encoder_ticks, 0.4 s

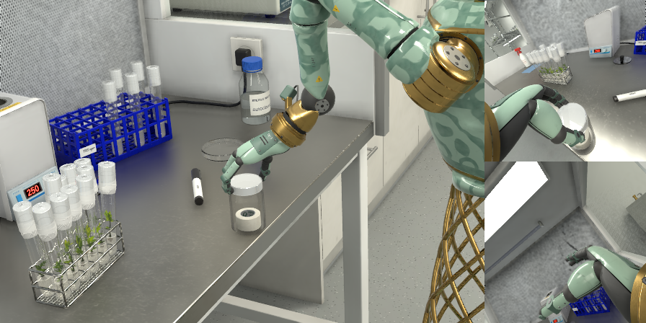R joints 124 94 61 130 -46 7 35, 416 -182 378, 37 93 2, 89 -37 27, 81, tips 13 -10 103, 18 89 104, 3 90 105. L joints 130 -3 15 128 50 50 23, 413 167 94, 36 -19 -91, -53 -84 -4, 53, tips 13 -6 105, 17 -71 105, 4 -72 105. Torso joints 686. Camera -230 1255 713, 46 -78 -42, -87 -48 -7
3458,3112,2744,3525,1525,2130,2446,81,13,-10,103,18,89,104,3,90,105,3528,2011,2220,3501,2619,2618,2314,53,13,-6,105,17,-71,105,4,-72,105,686

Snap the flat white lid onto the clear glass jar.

3458,3106,2743,3521,1525,2133,2448,81,13,-10,103,18,89,104,3,90,105,3498,2011,2215,3486,2604,2627,2326,37,14,-41,97,17,-48,101,4,-59,103,686
